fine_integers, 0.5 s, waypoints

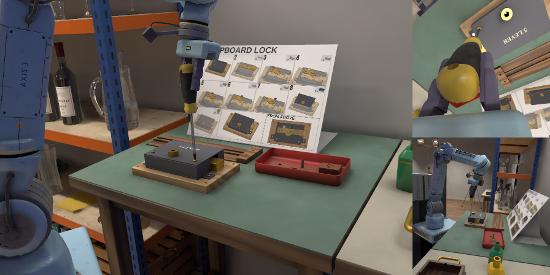R 426 55 233, -27 -4 -96, -14 99 0, 31. Base. Camera 124 -684 375, 40 86 -32, 90 -44 -7
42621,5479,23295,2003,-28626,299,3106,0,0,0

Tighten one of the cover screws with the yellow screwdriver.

42910,5372,22897,-719,-28765,-57,47,0,-5,-2
